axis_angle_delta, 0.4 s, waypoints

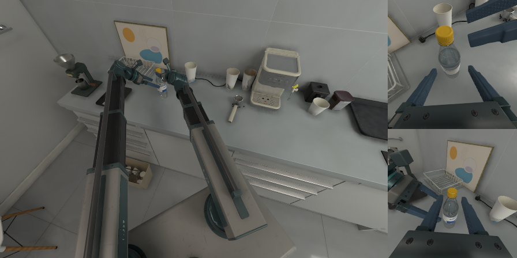R 839 -252 223, 94 7 -34, 7 -100 -1, 46. L 875 -202 141, 12 -71 -69, -99 -17 0, 80. Camera 28 -36 759, 53 -28 -80, -47 -88 0

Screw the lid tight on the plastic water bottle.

right position: -6.5 -0.3 1.4; rotation: 0.06 -0.59 0.81 5.8; gripper: 7.2
left position: -6.3 4.8 1.4; rotation: -0.35 -0.10 0.93 11.3; gripper: 8.0
